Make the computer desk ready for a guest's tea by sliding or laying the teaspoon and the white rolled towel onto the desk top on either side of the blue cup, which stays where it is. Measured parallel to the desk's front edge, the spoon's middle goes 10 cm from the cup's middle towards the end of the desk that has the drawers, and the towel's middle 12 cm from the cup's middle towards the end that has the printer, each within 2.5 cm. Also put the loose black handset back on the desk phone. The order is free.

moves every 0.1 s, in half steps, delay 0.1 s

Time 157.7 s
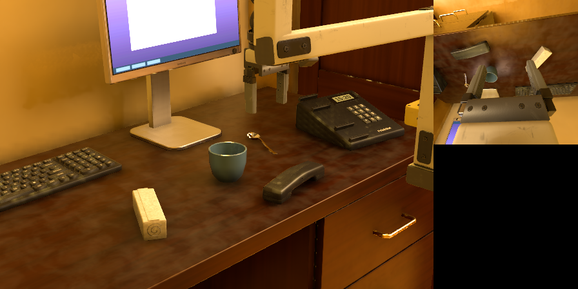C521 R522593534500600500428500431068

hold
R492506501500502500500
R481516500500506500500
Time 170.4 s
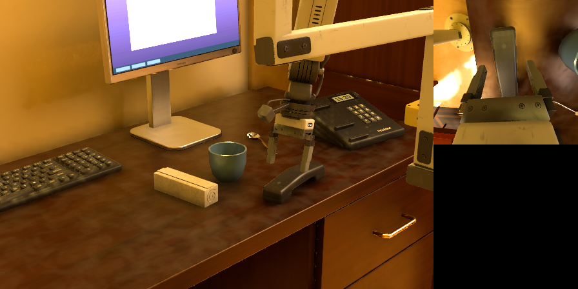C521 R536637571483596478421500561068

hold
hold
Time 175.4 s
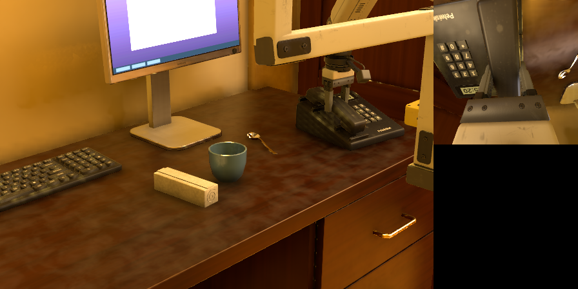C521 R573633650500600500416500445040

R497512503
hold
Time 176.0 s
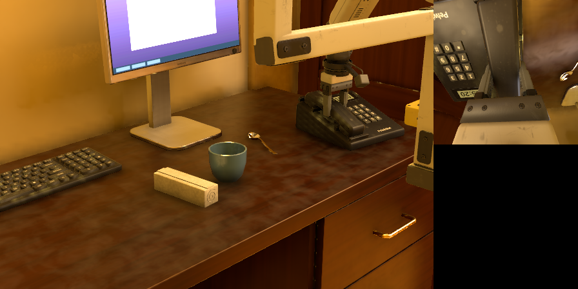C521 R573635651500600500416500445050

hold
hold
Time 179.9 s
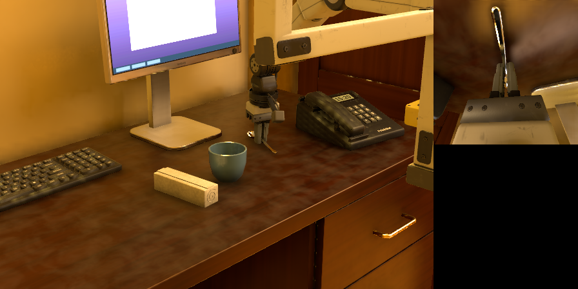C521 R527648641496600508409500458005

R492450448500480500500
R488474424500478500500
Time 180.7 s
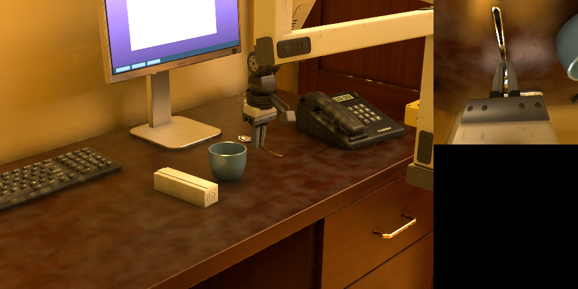C521 R523643612494600506426500433005

R499516492
R499508498500498500500
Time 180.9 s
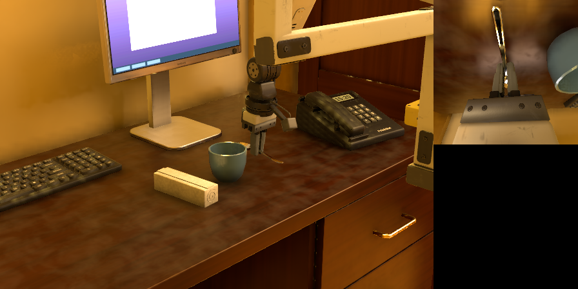C521 R523645610494600506427500431005

hold
hold
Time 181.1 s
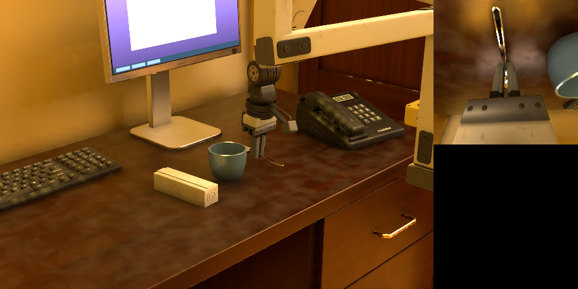C521 R523646610494600506428500431005

hold
R501510502
R501518502
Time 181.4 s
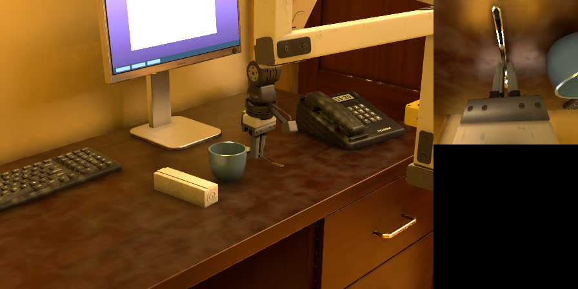C521 R522646610494600506428500431005

R500520500
R500518500
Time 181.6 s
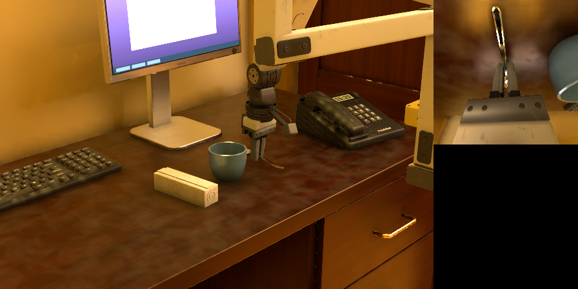C521 R523648610494600506428500431005

hold
R501504502500500500519
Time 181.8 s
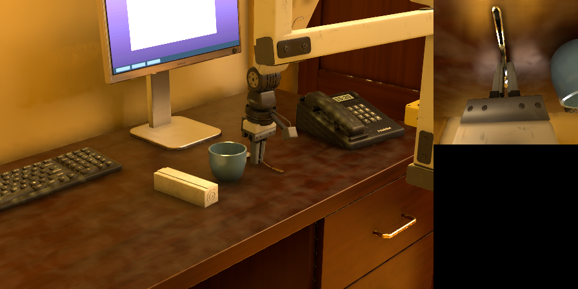C521 R523650610494600506428500431005

hold
R500500500
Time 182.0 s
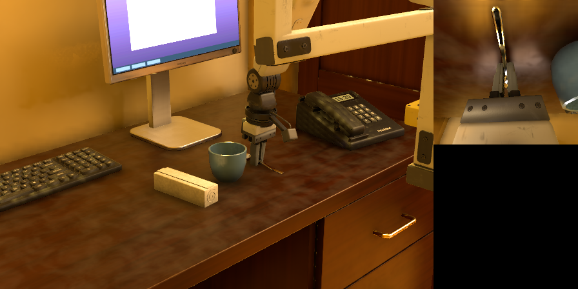C521 R523650610494600506428500431019

hold
R500498500
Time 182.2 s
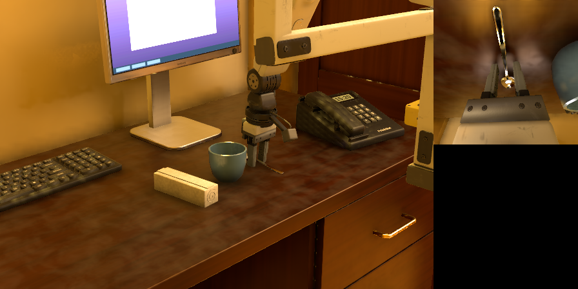C521 R523650610494600506428500431024

R500486500
R500468500
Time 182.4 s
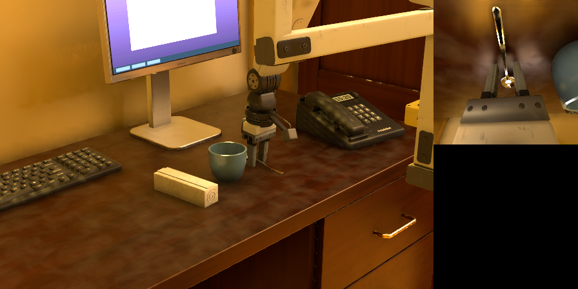C521 R523650610494600506428500431024

R500440500
R503416497500500500540
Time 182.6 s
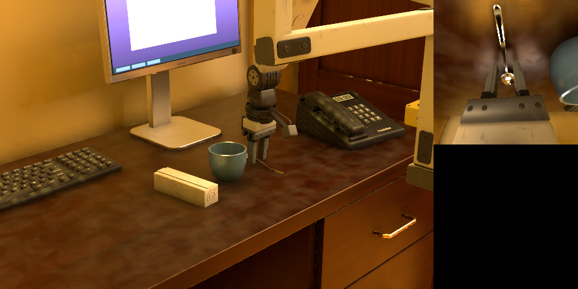C521 R523646610494600506428500431024

R507404491500500500540
R514404485499500498536
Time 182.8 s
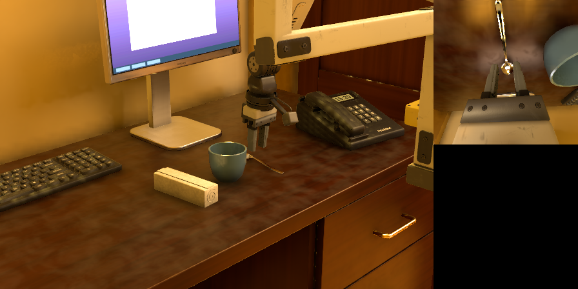C521 R523636610494600507428500431043

R517414483
R517430483
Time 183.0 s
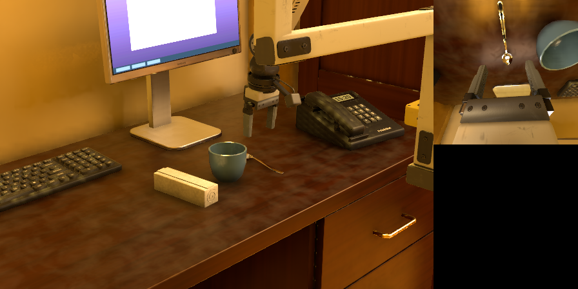C521 R525626608494600506428500431068

R512454487
R507472491
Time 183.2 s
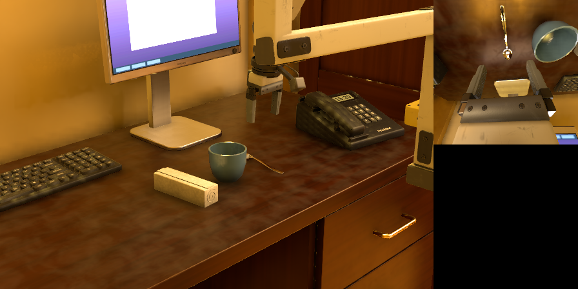C521 R526619606494600506428500431068

R505488496
R502496499
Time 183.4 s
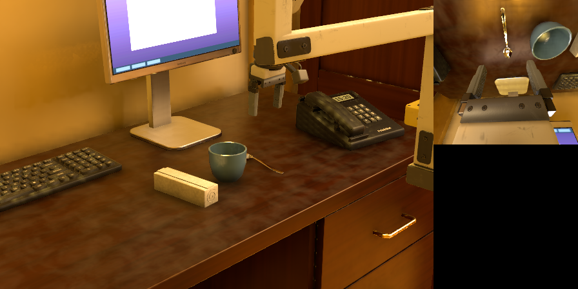C521 R527617605494600506428500431068

R500500500
hold
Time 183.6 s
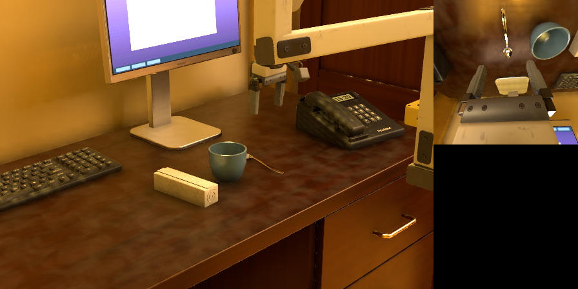C521 R527617605494600506428500431068

hold
hold
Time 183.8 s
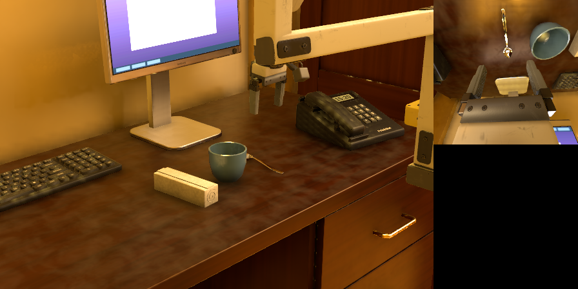C521 R527617605494600506428500431068

hold
hold
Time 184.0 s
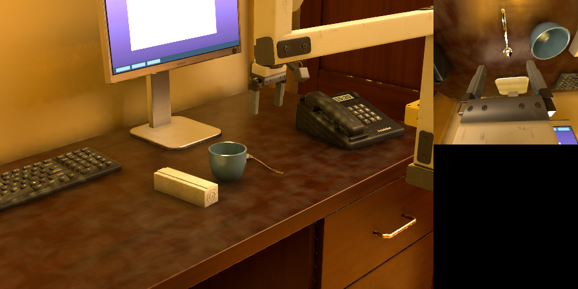C521 R527617605494600506428500431068

hold
hold
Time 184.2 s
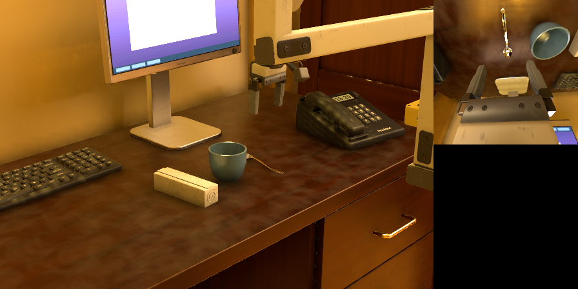C521 R527617605494600506428500431068

done
